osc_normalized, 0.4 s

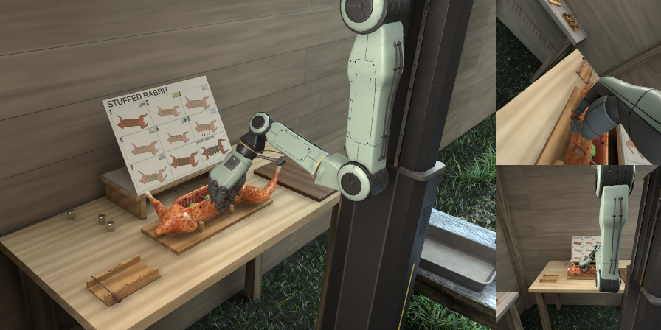R 217 -324 92, 3 -24 -97, 100 10 0, 1, tips 20 42 148, 22 69 150, 8 54 76, -14 52 67. Base. Camera 1033 629 839, -62 -65 -44, -74 67 4

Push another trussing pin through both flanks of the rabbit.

[0.013, -0.169, -0.007, -0.001, 0.000, 0.014, 1.00, 0.000, 0.000, 0.000, 0.000, 0.000, 0.000, 0.000, 0.000, 0.000, 0.000, 0.000, 0.000, 0.000, 0.000, 0.000]
